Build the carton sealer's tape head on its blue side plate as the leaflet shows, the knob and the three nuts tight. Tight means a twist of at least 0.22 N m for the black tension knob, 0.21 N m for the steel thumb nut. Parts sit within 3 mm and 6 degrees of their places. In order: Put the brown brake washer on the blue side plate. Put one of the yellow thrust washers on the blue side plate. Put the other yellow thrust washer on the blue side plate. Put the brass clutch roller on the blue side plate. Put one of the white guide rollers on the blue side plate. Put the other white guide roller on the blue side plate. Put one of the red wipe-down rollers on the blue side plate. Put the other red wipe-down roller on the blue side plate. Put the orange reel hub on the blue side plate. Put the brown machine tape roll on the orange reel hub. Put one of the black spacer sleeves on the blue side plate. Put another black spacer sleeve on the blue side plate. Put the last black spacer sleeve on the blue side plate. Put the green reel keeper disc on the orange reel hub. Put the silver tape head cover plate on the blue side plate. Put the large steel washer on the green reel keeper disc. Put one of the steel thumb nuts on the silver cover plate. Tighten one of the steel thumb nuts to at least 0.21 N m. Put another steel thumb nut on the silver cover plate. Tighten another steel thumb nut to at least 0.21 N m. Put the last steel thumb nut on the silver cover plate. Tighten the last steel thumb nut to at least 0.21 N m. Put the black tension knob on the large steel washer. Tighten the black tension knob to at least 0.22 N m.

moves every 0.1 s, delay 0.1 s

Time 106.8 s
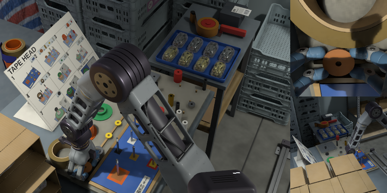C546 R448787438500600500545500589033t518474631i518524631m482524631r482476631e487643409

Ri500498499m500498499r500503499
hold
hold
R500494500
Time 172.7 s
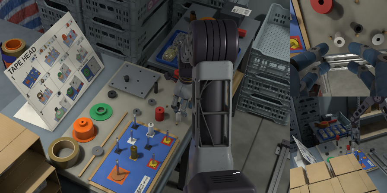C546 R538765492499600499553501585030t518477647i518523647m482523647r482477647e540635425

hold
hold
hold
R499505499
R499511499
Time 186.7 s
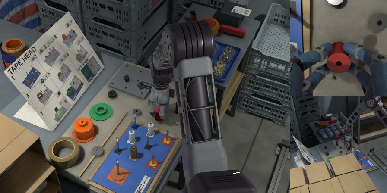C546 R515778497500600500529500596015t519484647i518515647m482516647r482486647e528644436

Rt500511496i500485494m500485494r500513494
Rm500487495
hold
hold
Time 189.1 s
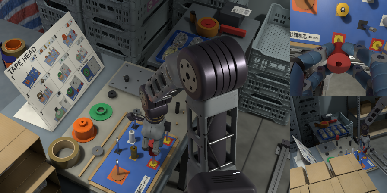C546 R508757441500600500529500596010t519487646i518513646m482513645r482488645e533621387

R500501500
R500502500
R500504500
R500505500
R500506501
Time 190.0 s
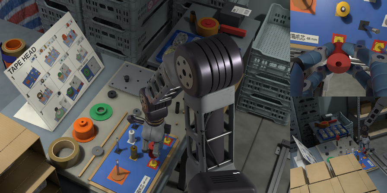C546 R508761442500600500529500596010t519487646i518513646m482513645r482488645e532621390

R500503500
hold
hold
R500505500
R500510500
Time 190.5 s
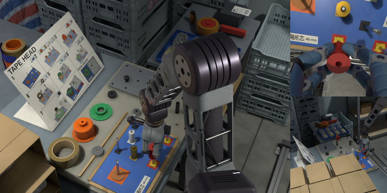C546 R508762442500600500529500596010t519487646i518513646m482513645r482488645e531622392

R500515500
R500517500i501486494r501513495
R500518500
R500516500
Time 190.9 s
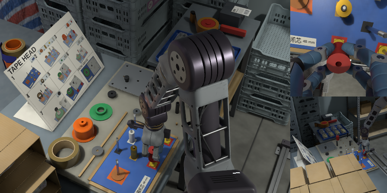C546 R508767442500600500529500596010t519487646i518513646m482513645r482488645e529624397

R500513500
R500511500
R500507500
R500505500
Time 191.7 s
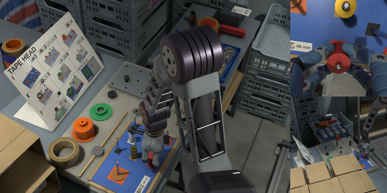C546 R508775442500600500529500596010t519487646i518513646m482513645r482488645e525626404

Rt500501500i500499500m500499500r500501500
Rt500499500i500501500m500501500r500499500
hold
R500500500t500499500i500501500m500501500r500499500
Rt500499500r500499500
Rt500495500i500505500m500505500r500495500
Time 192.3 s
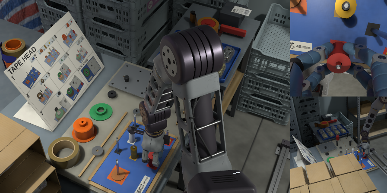C546 R508774442500600500529500596014t519485646i518515646m482515646r482486646e525626404

Rt499491500i500508500m500509500r500491500
Ri500509500r500490500
Rt499496501i500505501m500505501r500494501
Rm500501501r500498501
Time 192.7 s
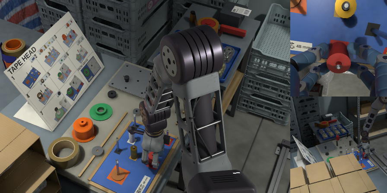C546 R508774442500600500529500596030t518477646i518523646m482523646r482477646e525626404

hold
Ri500499500
hold
R500497500
R500493500
R500485500
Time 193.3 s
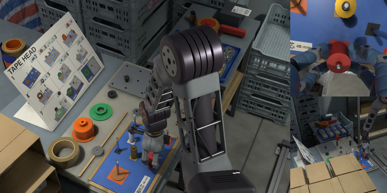C546 R508774442500600500529500596030t518477647i518523647m482523647r482477647e526626404

R500476500
R503472511
R508476530
R512484548
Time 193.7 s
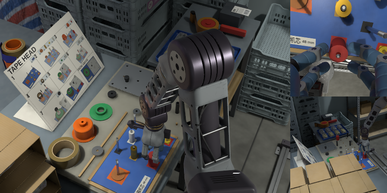C546 R509765443500600500529500596030t518477647i518523647m482523647r482477647e530623396

R514490556
R515495559
R516497560
R516498560
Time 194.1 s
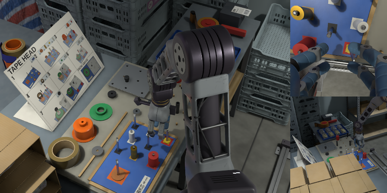C546 R514760465500600500529501596030t518477647i518523647m482523647r482477647e531626405

R515499559
R515500559
R515500560
R515500560
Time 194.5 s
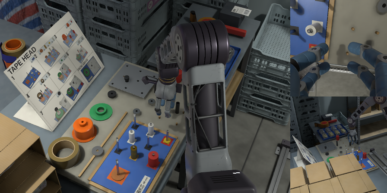C546 R521760489500600499529501596030t518477647i518523647m482523647r482477647e533633421

R515501559
R515502559
R515503560
R515504560
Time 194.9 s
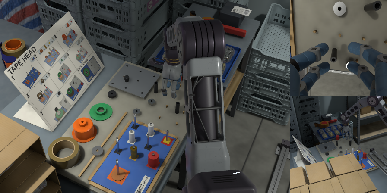C546 R527760514500600499529501596030t518477647i518523647m482523647r482477647e535644437

R515505559
R514506555
R513508549
R510508540
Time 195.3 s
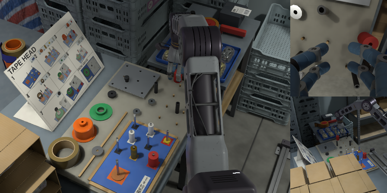C546 R533762538500600499529501596030t518477647i518523647m482523647r482477647e537660453

R507509530
R505508520
R503507511
R501505505
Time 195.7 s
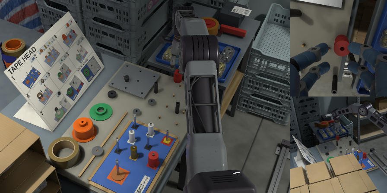C546 R536765551500600499529501596030t518477647i518523647m482523647r482477647e539674462

hold
hold
hold
R499505499
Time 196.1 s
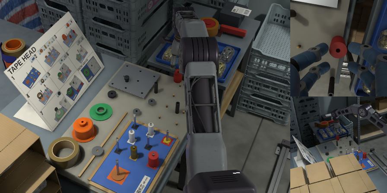C546 R537767553500600500529500596030t518477647i518523647m482523647r482477647e539675462

R499511499
R499518499
R500520500
R500518500
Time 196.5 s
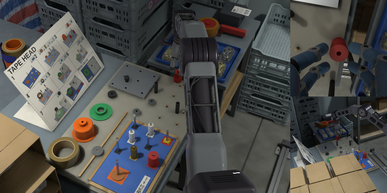C546 R536771552500600500529500596030t518477647i518523647m482523647r482477647e539677463

R500513500
R500509500
R500507500
hold
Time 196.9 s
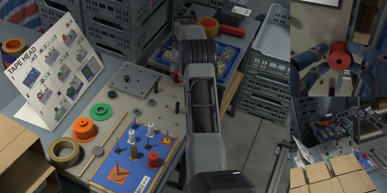C546 R536777552500600500529500596030t518477647i518523647m482523647r482477647e539679464

hold
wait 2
Rt500503500i500498500m500498500r500502500
Rt500506500i500494500m500495500r500505500
Rm500495500r500505500
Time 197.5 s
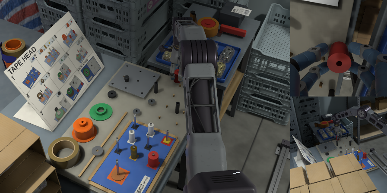C546 R536778552500600500529500596030t518477647i518523647m482523647r482477647e539680465

Rt500506500i500494500m500495500r500505500
Rt500506500i500494500m500494500r500505500
Rt500506500i500494500m500494500r500505500
Rt500502499i500498499m500498499r500501499
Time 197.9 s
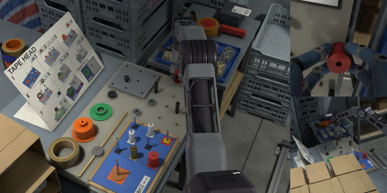C546 R536778552500600500529500596017t518484647i518517647m482517647r482482647e539680465

Rt500505497i500493497m500493497r500507497
Rt500509495i500487494m500487494r500513494
Rt500512495i500483493m500483493r500517493
hold
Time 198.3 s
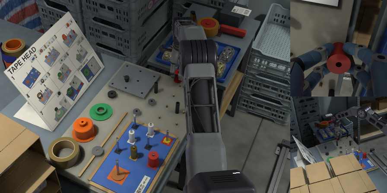C546 R536778552500600500529500596012t518487646i518515647m482516647r482484646e539680465

hold
hold
R500493500
R500485499
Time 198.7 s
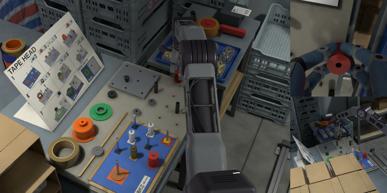C546 R536778552500600500529500596003t519491645i518510645m482514646r482485646e539680465

R499474493
R497468484
R494464467
R491467451
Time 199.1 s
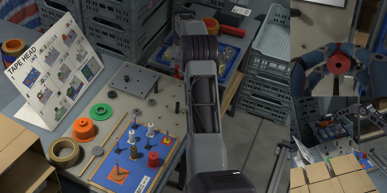C546 R536767548500600500529500596003t519491645i518510645m482514646r482485646e539672461

R490473441
R489481438
R489487436
R489490435
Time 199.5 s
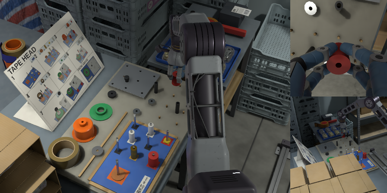C546 R531757524500600501529499596003t519491645i518510645m482514646r482485646e537650443

R489492435
R488495434
R488497434
R489500436
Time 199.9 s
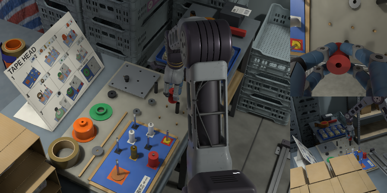C546 R527754496500600501529499596003t519491645i518510645m482514646r482485646e535635424

R490502442
R491504450
R493505462
R495506472
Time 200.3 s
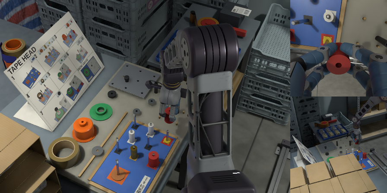C546 R523755474500600501529499596003t519491645i518510645m482514646r482485646e535627408

R497506483
R499505491
R500503497
hold
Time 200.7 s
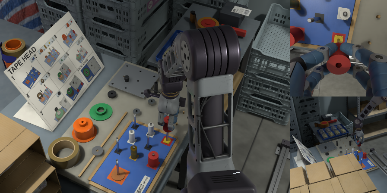C546 R522757467500600500529500596003t519491645i518510645m482514646r482485646e534625404

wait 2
R499501500
R499503501
R499505501
R499505501
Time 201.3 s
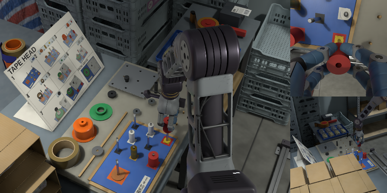C546 R521758467500600500529500596003t519491645i518510645m482514646r482485646e534625405

R500505500
R500505500
R500506500
R500506500
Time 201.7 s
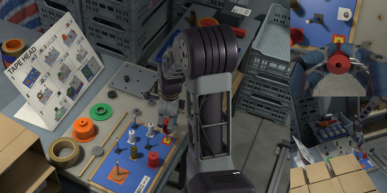C546 R521760467500600500529500596003t519491645i518510645m482514646r482485646e534626407

R500504500
hold
hold
R500504500
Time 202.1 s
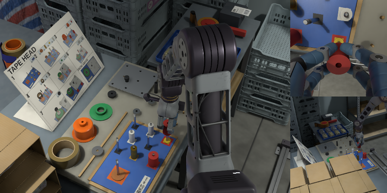C546 R521762467500600500529500596003t519491645i518510645m482514646r482485646e534627408

R500509500
R500515500
R500517500
R500518500
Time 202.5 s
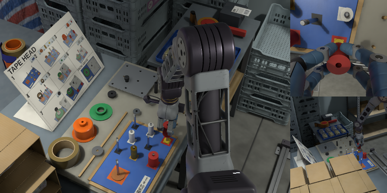C546 R521765467500600500529500596003t519491645i518510645m482514646r482485646e533628411

R500517500
R500514500
R500511500
R500507500501500500500
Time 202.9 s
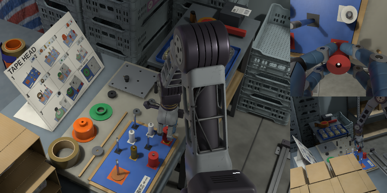C546 R521772467500600500529500596003t519491645i518510645m482514646r482485646e532631416

R500505500
hold
hold
hold
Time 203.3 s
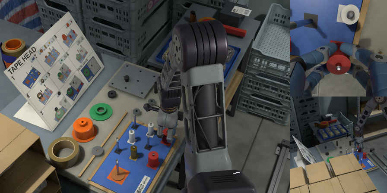C546 R521775467500600501529500596003t519491645i518510645m482514646r482485646e531632418

Rt499502499i500493497m500490496r500512496
Rt499486502i500510501m500507500r500495500
Rt499471502i500530502m500527501r500475501
Rt499466502i500537502m500533501r500469501
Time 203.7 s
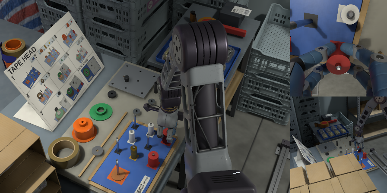C546 R521775467500600501529499596012t519485646i518513645m482516646r482483646e531632418

Rt500473500i500533500m500531500r500472500
Ri500516499m500515499r500485499
Rr500495499
Rt500499500
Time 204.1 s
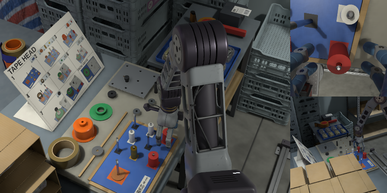C546 R521775468500600501529499596079t518453647i518548647m482548646r482453647e531631418

Ri500499500
R500499500
R500497500
R500493500
R500485500
R500475500
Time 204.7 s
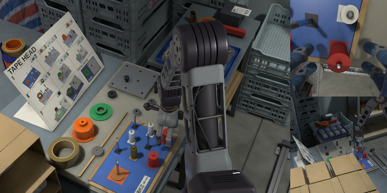C546 R521773467500600501529499596079t518453647i518547647m482548646r482453646e532631417

R488470501500501500500
R468473504499502500500
R450481507499503500500
R441488509500504500500
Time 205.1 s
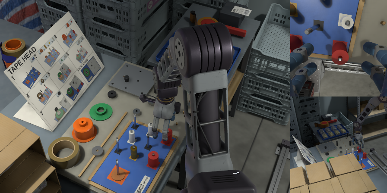C546 R515763468500600500530500595079t518453647i518547647m482548646r482453646e531627409

R437494509500504500500
R436497509500504501500
R437498509500504501500
R437499508500504501500
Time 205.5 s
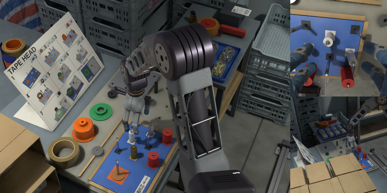C546 R490759472501600500536499593079t518453647i518547647m482548646r482453646e520630411

R437501509500504501500
R437503509500504501500
R441504508500504501500
R447505507500504501500
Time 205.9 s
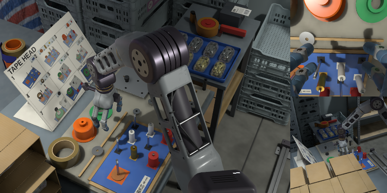C546 R468759475501600500541499591079t518453647i518547647m482548646r482453646e507637416

R457506506
R468507505500502500500
R479506503
R488506502
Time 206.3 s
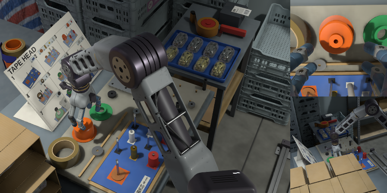C546 R446762478501600500545499589079t518453647i518547647m482548646r482453646e496644420

R495504501500500501500
R498502501
hold
hold
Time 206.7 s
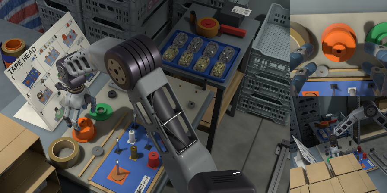C546 R442763479500600500546500589079t518453647i518547647m482548646r482453646e494646421

hold
R500505500
R500510500
R500516500
R500519500
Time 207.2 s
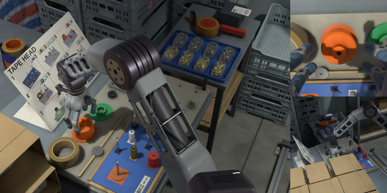C546 R442766479500600500546500589079t518453647i518547647m482548646r482453646e493647422

R500521500
R500519500
R500516500
R500512500
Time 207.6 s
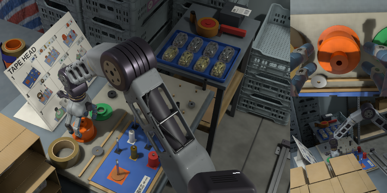C546 R442774479500600500546500589079t518453647i518547647m482548646r482453646e491650424

R501508500
R501505500
R500502500
hold
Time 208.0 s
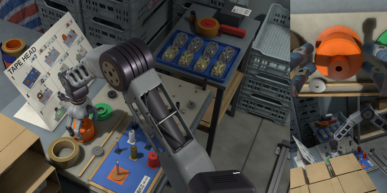C546 R443777479500600500546500589079t518453647i518547647m482548646r482453646e490652425

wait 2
Rt500503500i500496500m500496500r500504500
Rt500504500i500495500m500494500r500505500
Rt500504500i500495500r500505500
Rt500503500i500495500m500494500r500505500
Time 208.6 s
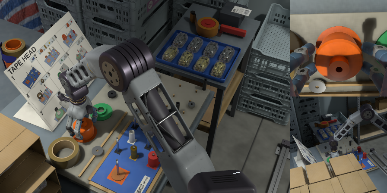C546 R442777479500600500546500589072t518456647i518544647m482544646r482456646e490652426

Rt500504500i500495500m500495500r500505500
Rt500504500i500495500m500495500r500505500
Rt500505500i500495500m500495500r500505500
Rt500505500i500499500m500500501r500500501
